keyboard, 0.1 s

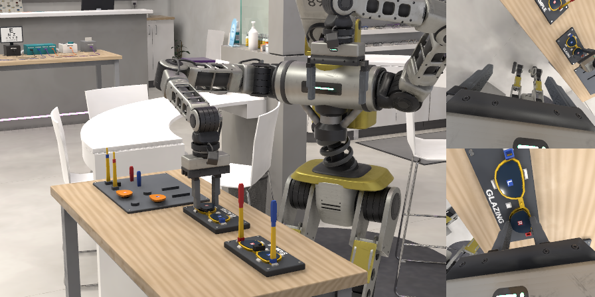R -45 555 1764, 0 100 0, -90 0 -44, 39. L 253 272 1650, 0 100 0, -86 0 50, 110. Camera 583, 0 23 97, 100 0 0

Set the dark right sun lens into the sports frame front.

R> f2 x2
